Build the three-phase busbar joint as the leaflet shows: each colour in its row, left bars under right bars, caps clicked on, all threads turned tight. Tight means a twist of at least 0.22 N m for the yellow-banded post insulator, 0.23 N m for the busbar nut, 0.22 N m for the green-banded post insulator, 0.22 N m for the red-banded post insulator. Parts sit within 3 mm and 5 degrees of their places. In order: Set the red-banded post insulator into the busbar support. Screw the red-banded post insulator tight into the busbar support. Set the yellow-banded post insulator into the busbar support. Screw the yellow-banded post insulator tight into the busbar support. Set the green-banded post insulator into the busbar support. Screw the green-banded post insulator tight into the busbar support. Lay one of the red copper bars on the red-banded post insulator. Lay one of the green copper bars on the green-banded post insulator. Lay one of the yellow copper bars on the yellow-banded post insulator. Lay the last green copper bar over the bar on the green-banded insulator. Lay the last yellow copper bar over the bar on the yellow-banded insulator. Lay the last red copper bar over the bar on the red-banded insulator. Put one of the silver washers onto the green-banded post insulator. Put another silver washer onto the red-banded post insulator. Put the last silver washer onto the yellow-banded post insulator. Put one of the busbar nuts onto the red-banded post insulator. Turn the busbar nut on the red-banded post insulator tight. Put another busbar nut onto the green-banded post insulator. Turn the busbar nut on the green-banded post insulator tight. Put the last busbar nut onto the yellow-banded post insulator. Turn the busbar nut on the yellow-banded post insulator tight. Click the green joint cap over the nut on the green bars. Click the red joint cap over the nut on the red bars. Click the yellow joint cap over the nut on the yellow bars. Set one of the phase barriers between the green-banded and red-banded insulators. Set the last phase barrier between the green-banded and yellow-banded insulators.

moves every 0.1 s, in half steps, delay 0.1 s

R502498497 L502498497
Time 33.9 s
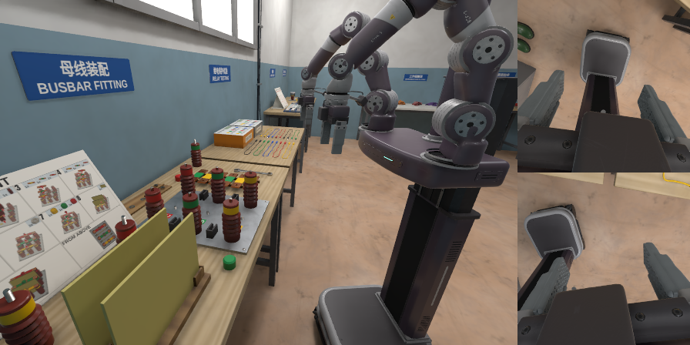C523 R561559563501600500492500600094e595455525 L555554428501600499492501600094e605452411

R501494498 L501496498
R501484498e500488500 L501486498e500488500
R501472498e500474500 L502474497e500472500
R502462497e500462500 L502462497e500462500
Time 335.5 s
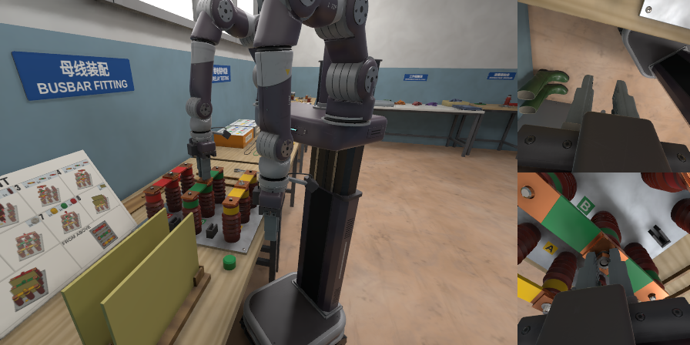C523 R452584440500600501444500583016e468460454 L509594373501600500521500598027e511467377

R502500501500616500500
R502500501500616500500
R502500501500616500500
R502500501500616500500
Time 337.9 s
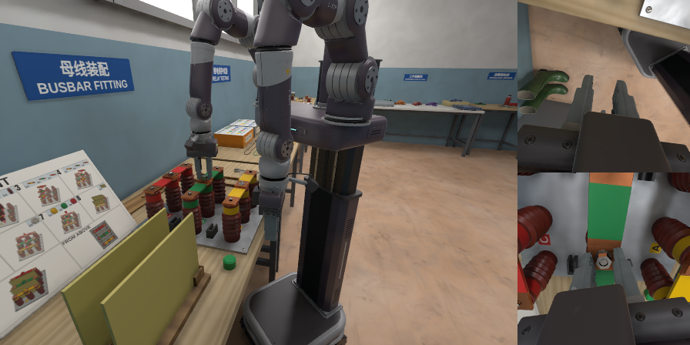C523 R453584440500600501599500514025e467460453 L509594373501600500521500598027e511467377

R500498503498384499500
R500500503500384500500
R502500501500384500500
R502498501500382500500
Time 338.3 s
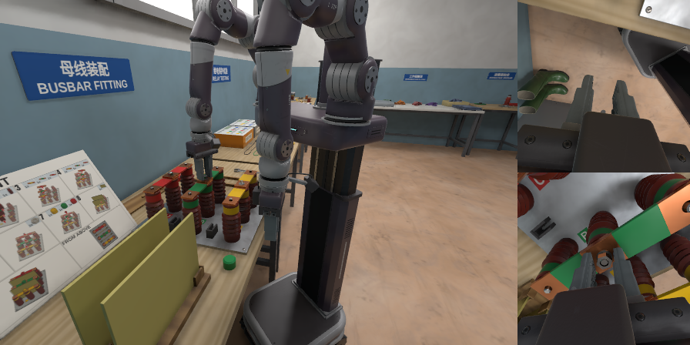C523 R453584440500600501553499585025e467460453 L509594373501600500521500598027e511467377

R500498503500382500500
R500498503500384500500
R502500501500382500500
R502500501500384500500
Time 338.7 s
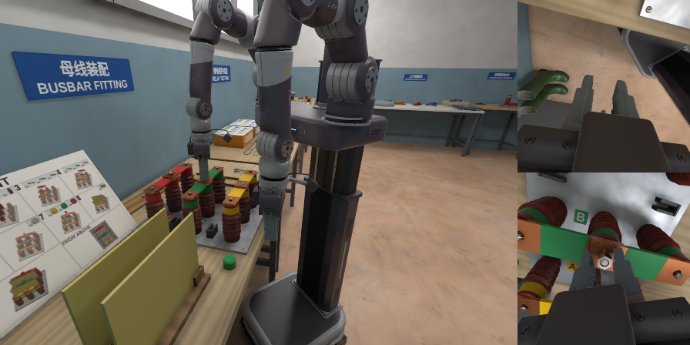C523 R452584440500600501469499595025e467460453 L509594373501600500521500598027e511467377

R502498501500384500500
R500498503500382500500
R500498503500382500500
R502498501500384500500
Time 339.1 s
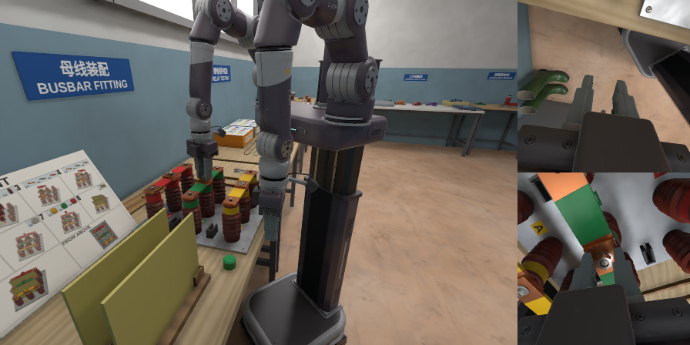C523 R452584440500600500407500537025e467460453 L509594373501600500521500598027e511467377

R502498501500384500500
R503500502500382500500
R500500503500384500500
R500498503500384500500
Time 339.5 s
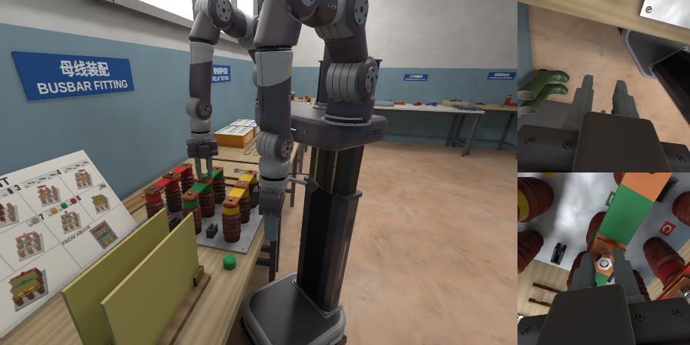C523 R453584440501600501412501453025e466460453 L509594373501600500521500598027e511467377

R502498501500382500500
R502498501500382500500
R502498501499392502484
R502498501499432502500
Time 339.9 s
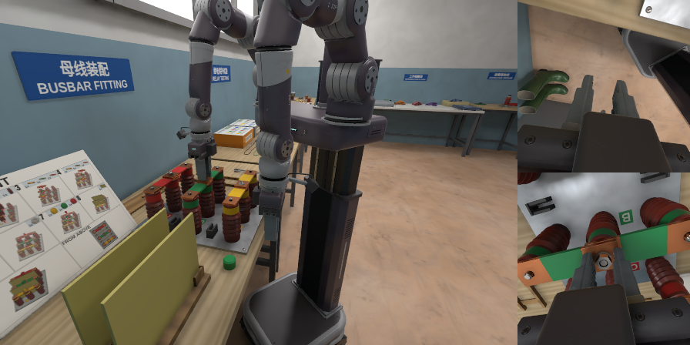C523 R453584440501600501469501405025e466460453 L509594373501600500521500598027e511467377

R502498501500476500500
hold
R500498500500508500500
R500498500500548500500
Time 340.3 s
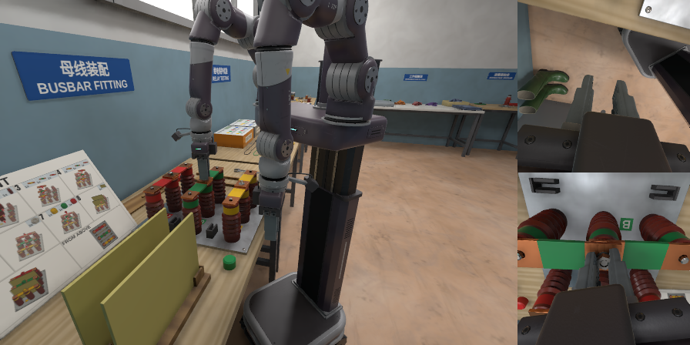C523 R453584440500600501498501400016e467460453 L509594373501600500521500598027e511467377

R500498500500594500500
R500498500500616500500
R500498500500618500500
R502498501500618500500
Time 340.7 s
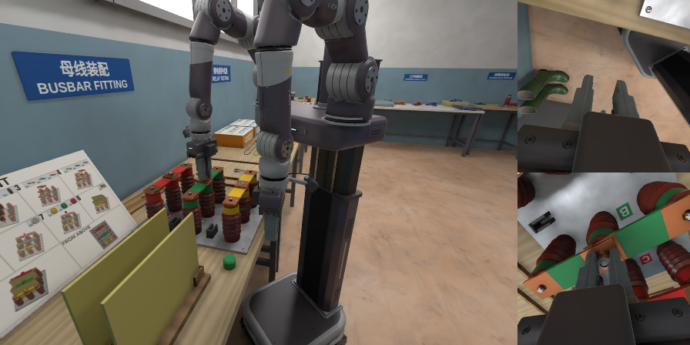C523 R453584440500600501437501422016e466460453 L509594373501600500521500598027e511467377

R502498501500618500500
R502498501500618500500
R502498501500618500500
R502498501500616500500
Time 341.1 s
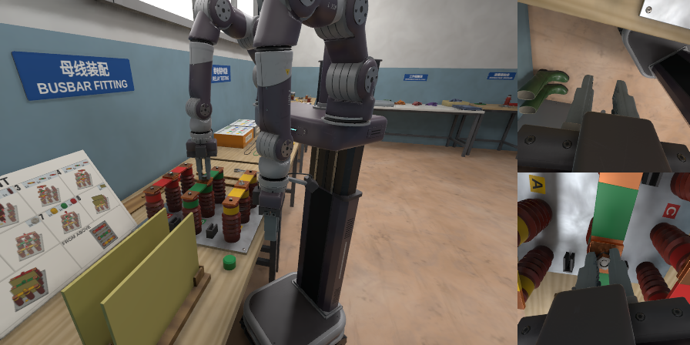C523 R453584440500600501400500499016e466460453 L508594373501600500521500598027e511467377

R502498501500618500500
R502498501500618500500
R502498501500616500500
R502498501500616500500
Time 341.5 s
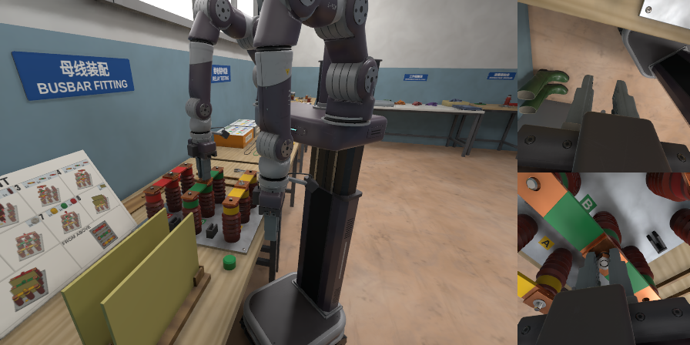C523 R452584440500600501435500576016e466460453 L508594373501600500521500598027e511467377

R502498501500618500500
R502498501500618500500e505502504 Le498500499
R503498500500616500500
R503498500500616500500
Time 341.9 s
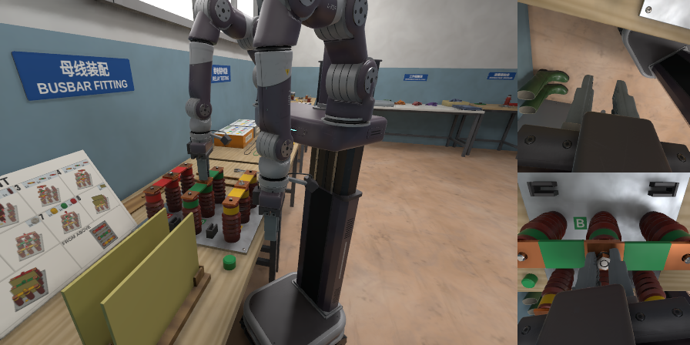C523 R452584440500600501516499599016e466460453 L508594373501600500521500598027e511467376

R503498500500616500500
R503498500500616500500
R503498500500618500500
R503498500500618500500
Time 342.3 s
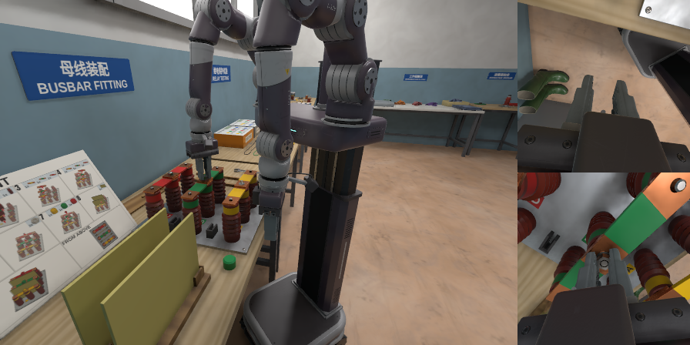C523 R452584440500600501580499560016e466460453 L508594373501600500521500598027e511467376

R503498500500616500500
R501498498500616500500
R501498498500608500500
R501498498500568500500
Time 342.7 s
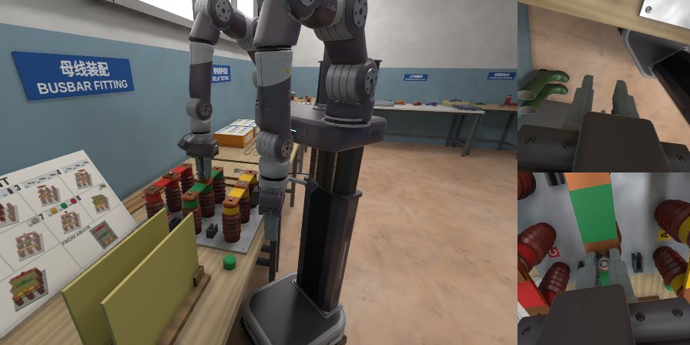C523 R453584440500600501595500468016e466460453 L509594373501600500521500598027e511467376

R501498498500526500500
hold
hold
R501498498500498500510
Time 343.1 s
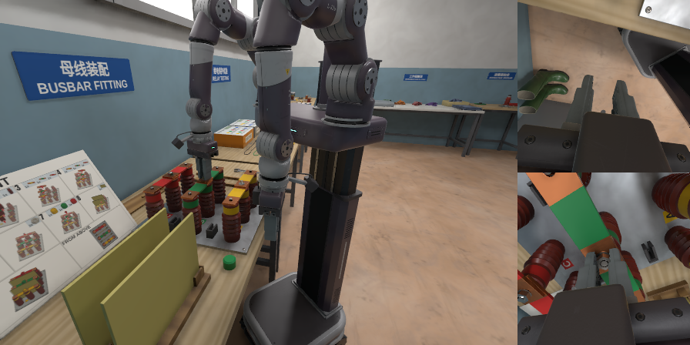C523 R453584440500600501586500448016e466460453 L508594373501600500521500598027e511467376

R501498498500498500509
hold
hold
R502498504500492500500
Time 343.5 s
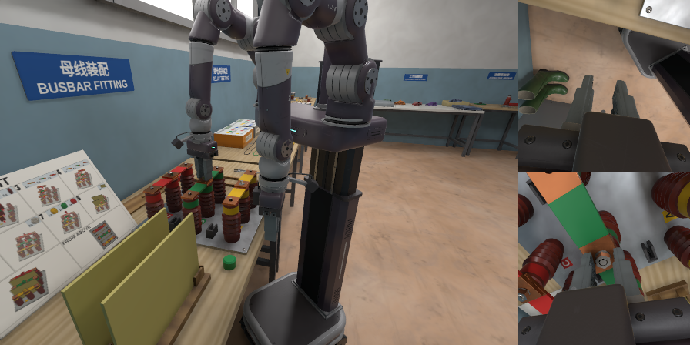C523 R453584439500600501586500449025e466460453 L509594373501600500521500598027e511467376

R502498504500452500500
R500500503500408500500
R502500501500386500500
R502498501500384500500
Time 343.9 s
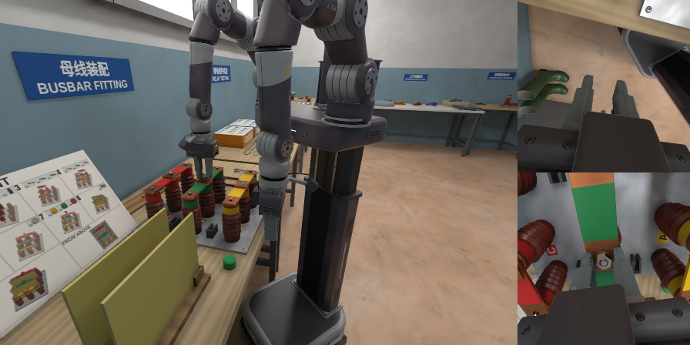C523 R453584440500600501600500492025e466460453 L509594373501600500521500598027e511467376

R502498501500384500500
R502498501500382500500
R500498503500384500500
R500500503500384500500
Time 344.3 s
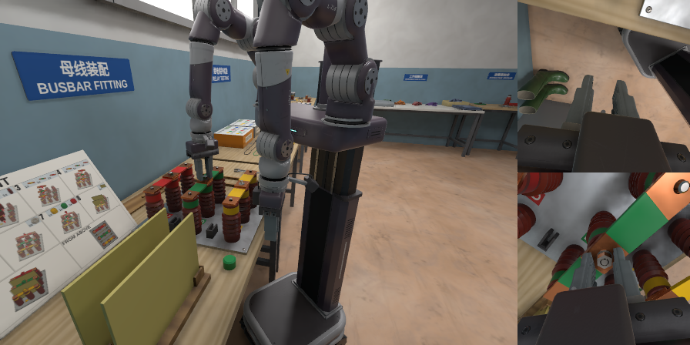C523 R453584440500600501577500563025e466460452 L509594373501600500521500598027e511467376

R502500501500384500500
R502498501501382498500
R502498501501382498500
R500498503500384500500
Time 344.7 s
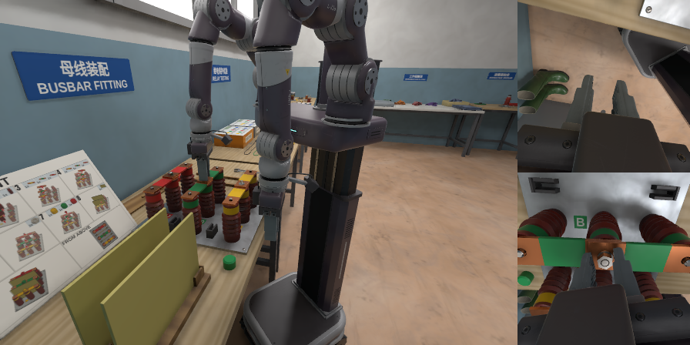C523 R453584440500600501490499599025e466460452 L509594373501600500521500598027e511467376

R500498503500384500500
R502498501500384500500
R502500501500384500500
R502500501500382500500
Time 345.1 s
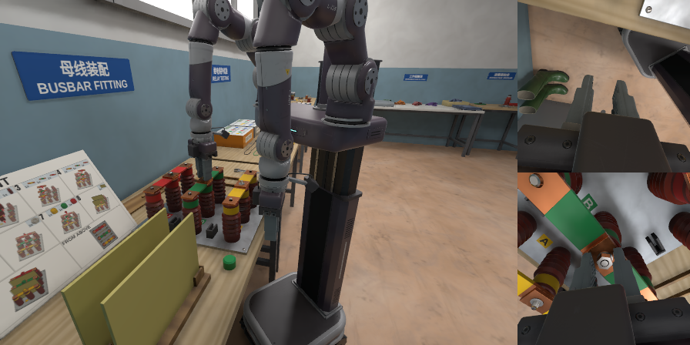C523 R453584440500600501418500557025e466460452 L509594373501600500521500598027e511467376

R500498503500382500500
R502498504501384498500
R503498502501384498500
R502498501500382500500
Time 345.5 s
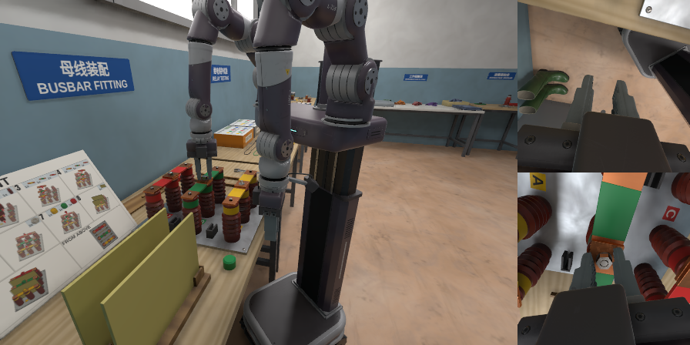C523 R453584440501600501404501473025e465460452 L509594373501600500521500598027e511467376

R502498501499382502500
R502498501500384500500
R500498503500384500500
R500500503500390500484
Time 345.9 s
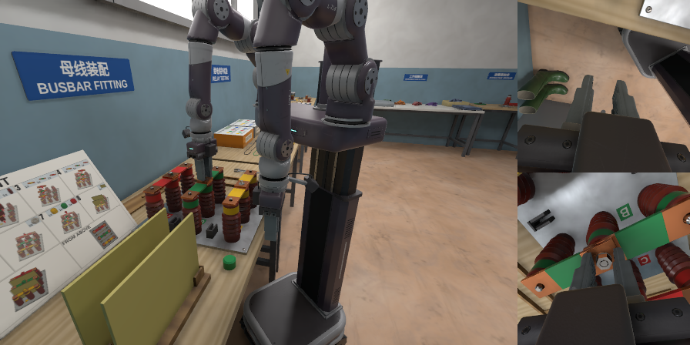C523 R453584440500600501459501409025e465460451 L509594373501600500521500598027e511467376

R502500501500432500500
R502500501500476500500
hold
R502500501500508500500
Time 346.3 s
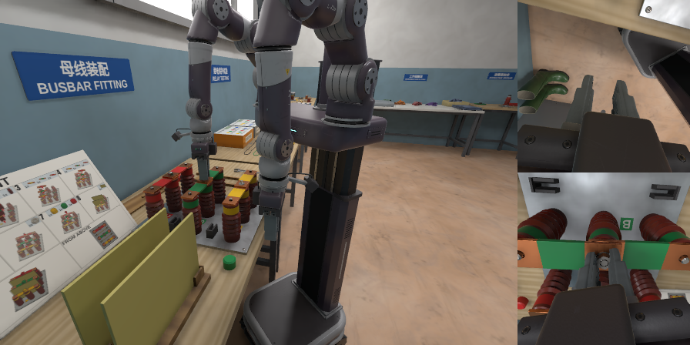C523 R453584440500600501499501400016e465460451 L509594373501600500521500598027e511467376

R502500501500548500500
R502500501500592500500
R502500501499614502500
R502500501499616502500
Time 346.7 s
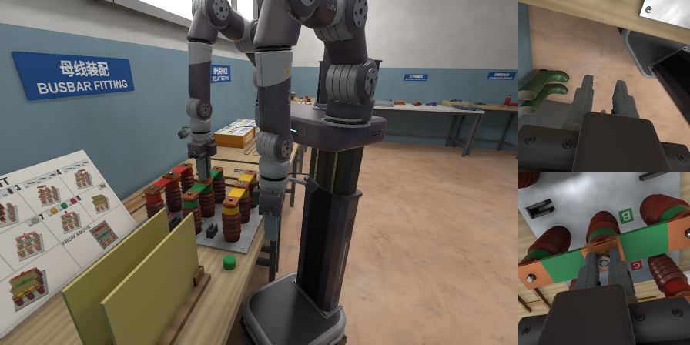C523 R453584440500600501455501411016e465460451 L509594373501600500521500598027e511467376

R502500501500616500500
R502500501500618500500
R502500501500618500500
R502500501500616500500
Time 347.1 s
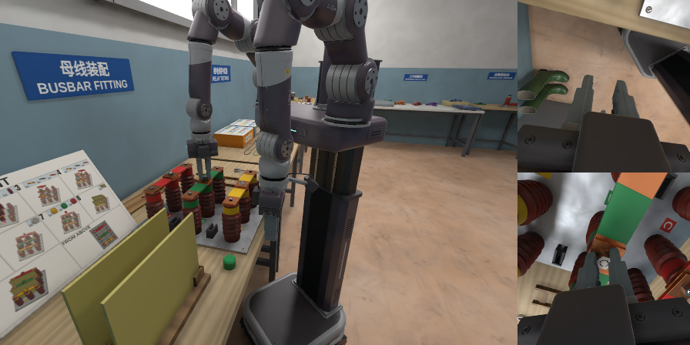C523 R453584440500600501403500477016e465460451 L509594373501600500521500598027e511467376

R502500501499616502500
R502500501499618502500
R502500501500618500500
R502500501500616500500
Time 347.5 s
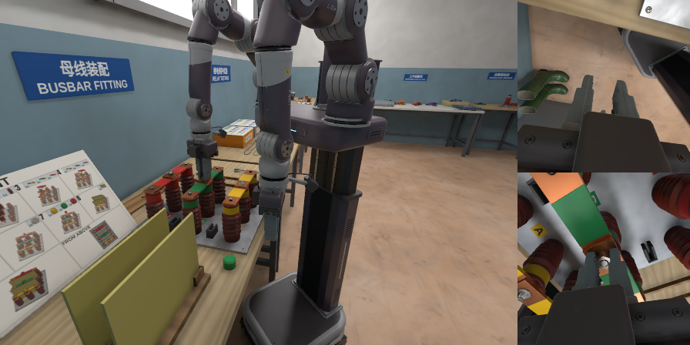C523 R452584440500600501420500560016e465460452 L509594373501600500521500598027e511467376

R502500501499616502500
R502500501499618502500
R502500501500616500500
R502500501500616500500
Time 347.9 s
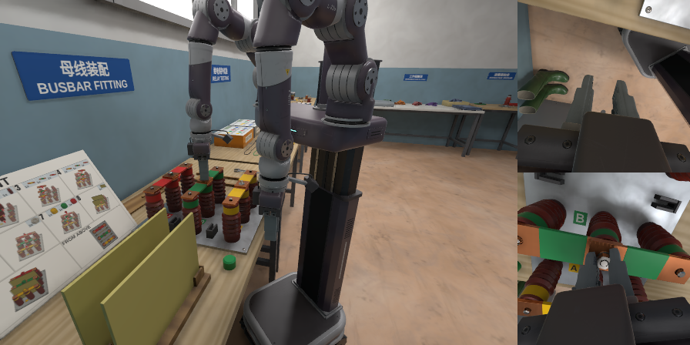C523 R452584440500600501495499600016e465460452 L509594373501600500521500598027e511467376

R502500501499616502500
R502500501499618502500
R502500501500616500500
R502500501500618500500
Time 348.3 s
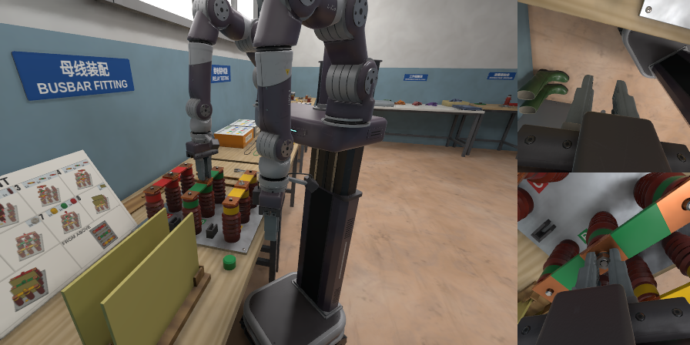C523 R452584440500600501573499568016e465460452 L509594373501600500521500598027e511467376

R502500501500616500500
R503500500500616500500
R502500501500616500500
R502500501500608500500
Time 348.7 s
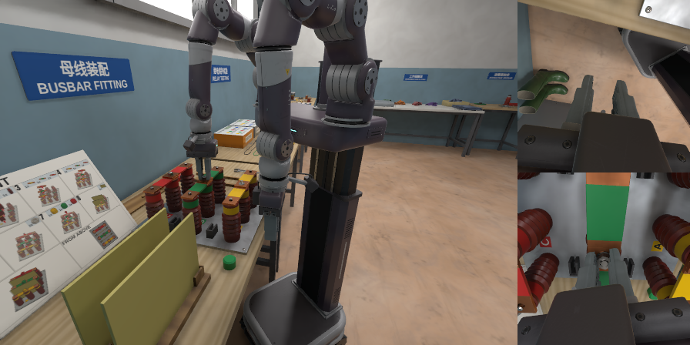C523 R453584440500600501599500488016e465460452 L509594373501600500521500598027e511467376

R502500501502568501500
R502500501500524500500
R502500501500504500500
hold
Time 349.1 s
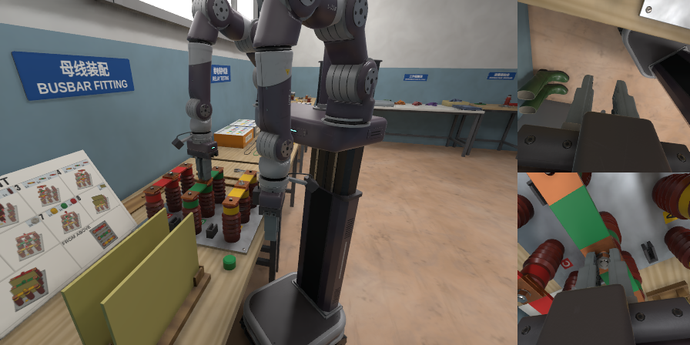C523 R453584440500600501586500449016e465460452 L509594373501600500521500598027e511467376

hold
R502500501500498500510
R502500501500498500509
hold
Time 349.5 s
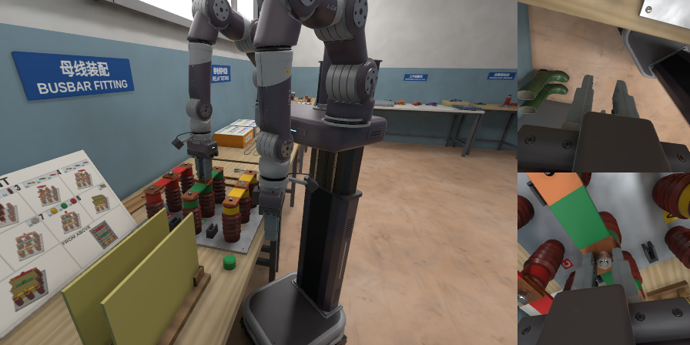C523 R453585440500600501586500449026e465460451 L509594373501600500521500598027e511467376

hold
R502498501500492500500
R502498501500452500500
R502498501500408500500
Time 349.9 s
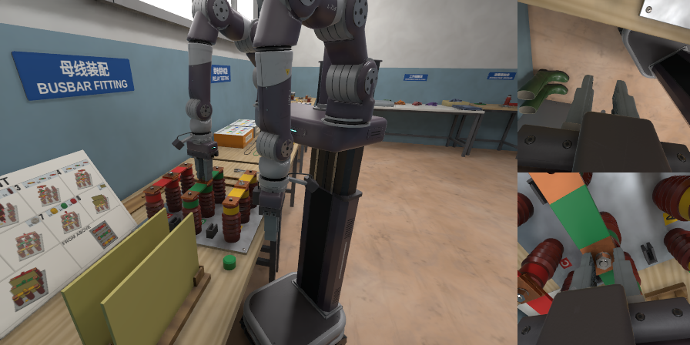C523 R453585440500600501587500451025e465460451 L509594373501600500521500598027e511467376

R502498501500388500500
R502498501500384500500
R500498503500382500500
R500498503498382499500
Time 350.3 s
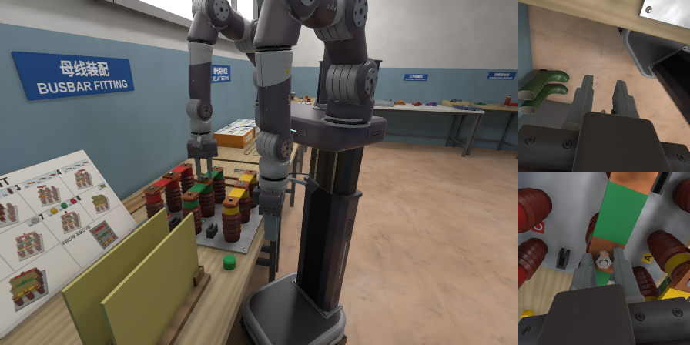C523 R453585440500600501594500535025e465460451 L509594373501600500521500598027e511467376

R502500501498382499500
R502500501500384500500
R502498501500384500500
R502498501500384500500
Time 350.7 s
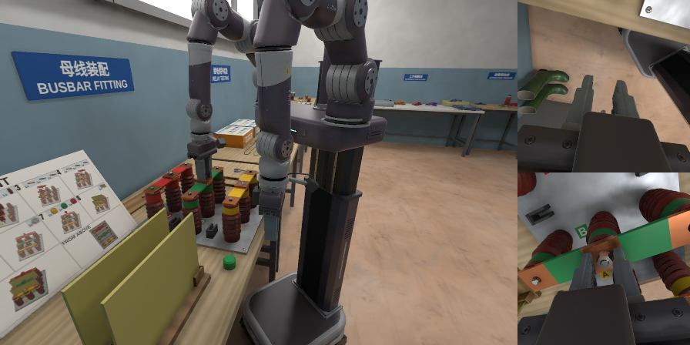C523 R453585440500600501533499594025e465460451 L509594373501600500521500598027e511467376

R500498503500384500500
R500498503500382500500
R500500503500382500500
R502500501500384500500
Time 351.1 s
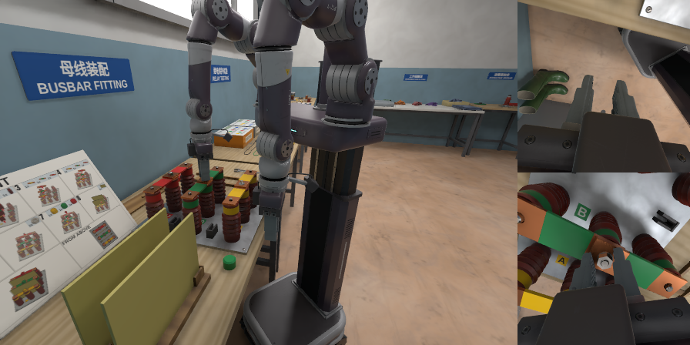C523 R452584440500600500449500586025e465460451 L509594373501600500521500598027e511467376

R502498501500384500500
R502498501500382500500
R500498503500382500500
R500498503500384500500
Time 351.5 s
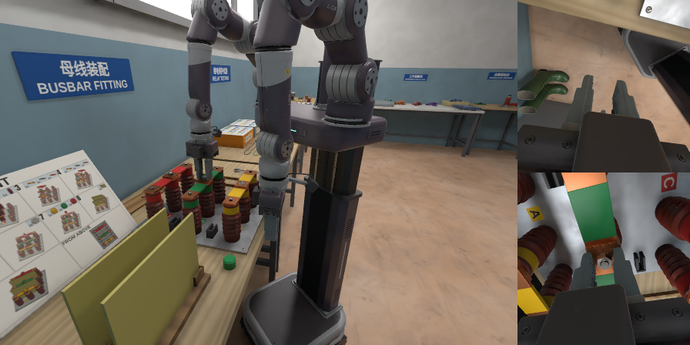C523 R453585440501600500401500516025e464460451 L509594373501600500521500598027e511467376

R502498501500384500500
R502498501500382500500
R503500502500382500500
R502500504500384500500
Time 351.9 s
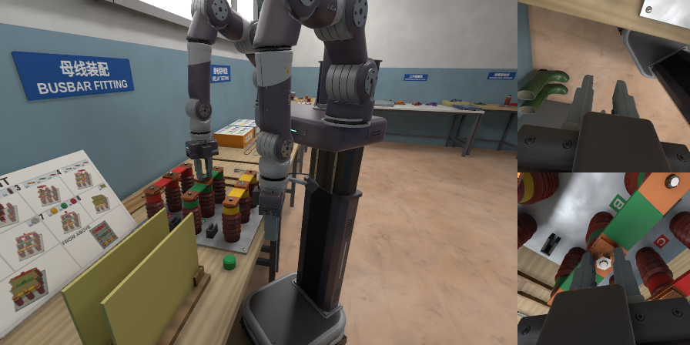C523 R452584440501600501424501435025e465460451 L509594373501600500521500598027e511467376

R500498503499384502500
R502498501499390502484
R502498501500432500500
R500498500500476500500
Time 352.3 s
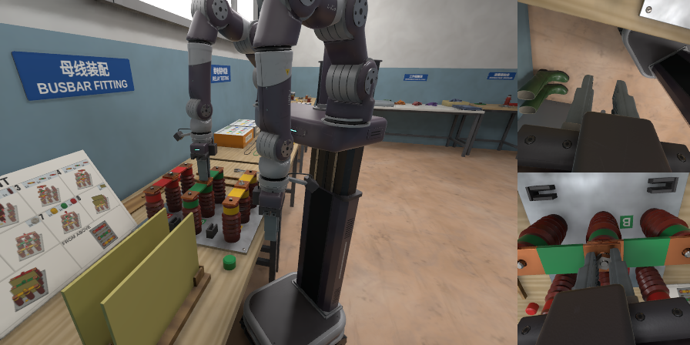C523 R453585440500600501495501400016e465460451 L509594373501600500521500598027e511467376

hold
R500498500500508500500
R500498500500548500500
R500498500500588500500
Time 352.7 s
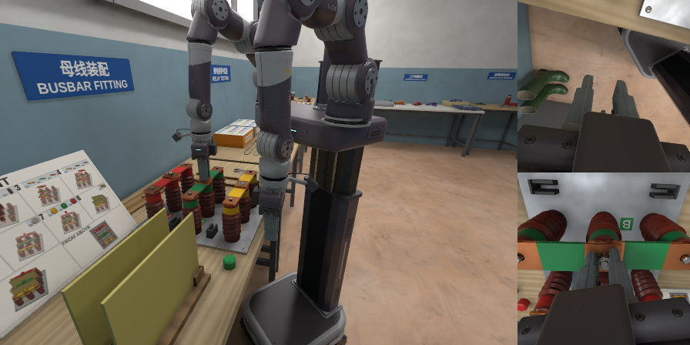C523 R453585440500600501497501400016e464460451 L509594373501600500521500598027e511467376

R500498500500606500500
R500498500500610500500
R502498501500612500500
R502498501500612500500
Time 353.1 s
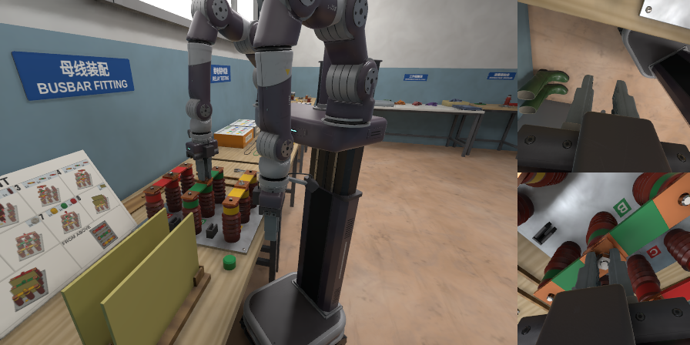C523 R453585440500600501424501435016e464460451 L509594373501600500521500598027e511467376

R502498501500612500500
R502498501500612500500
R502498501500612500500
R502498501500612500500
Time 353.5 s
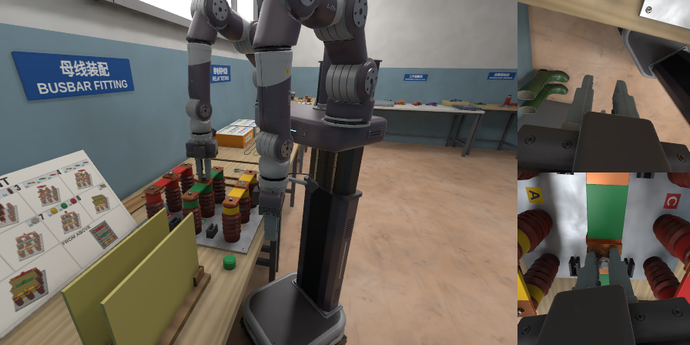C523 R453585440500600501401500513016e464460451 L508594373501600500521500598027e511467376

R502498501500612500500
R502498501500612500500
R502498501500612500500
R502498501500610500500
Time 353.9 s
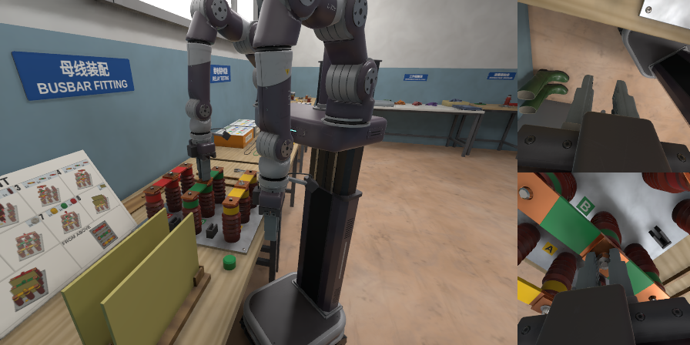C523 R452585440501600501443500582016e464460451 L508594373501600500521500598027e511467376

R502498501500610500500
R502498501500612500500
R503498500502612501500
R503498500502610501500
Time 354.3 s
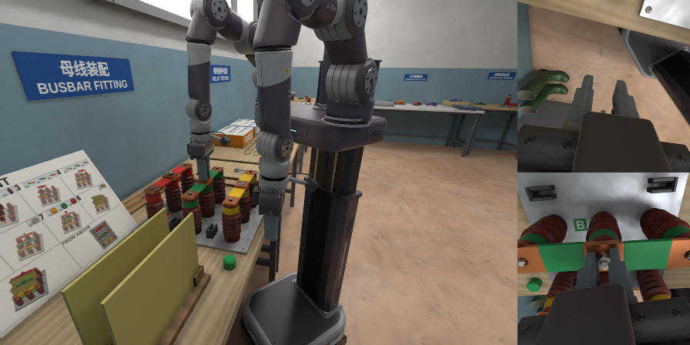C523 R452585440501600501522499598016e464460451 L509594373501600500521500598027e511467376

R503498500500612500500
R503498500499606502500
R503498500499568502500
hold
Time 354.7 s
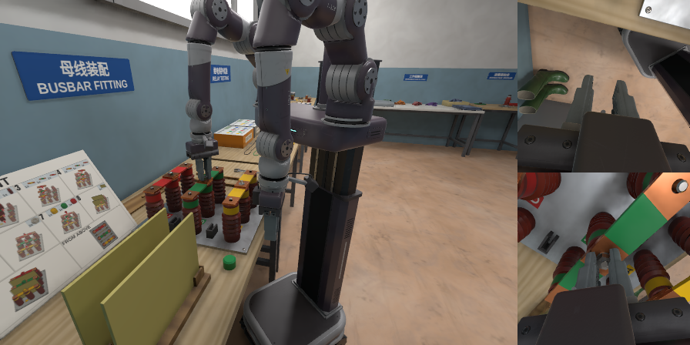C523 R452585440500600501583499556017e464460451 L508594373501600500521500598027e511467376

hold
hold
R502498501500504500510
R502498501500504500508
hold
